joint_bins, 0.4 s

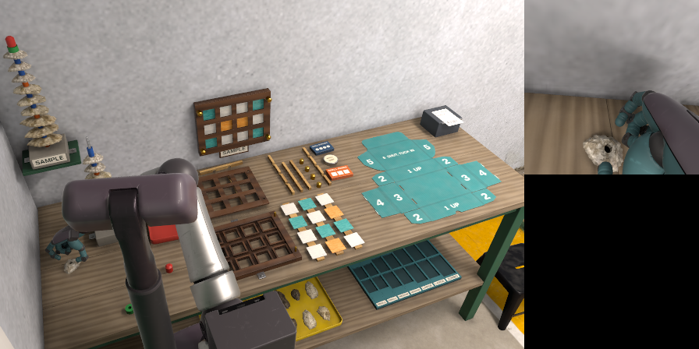R joints -3 54 33 80 11 29 -46, 561 342 26, -18 10 -98, 50 87 0, 30, tips 16 15 107, 16 78 108, 6 43 74, -10 40 66, -21 39 60. Torso joints 621. Base. Camera -525 164 1152, 71 -30 -64, -38 -92 1

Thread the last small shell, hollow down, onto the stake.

122 137 121 123 124 128 130 77 128 130 128 128 127 127 128 128 128 128 128 128 128 128 128 128 128 128 128
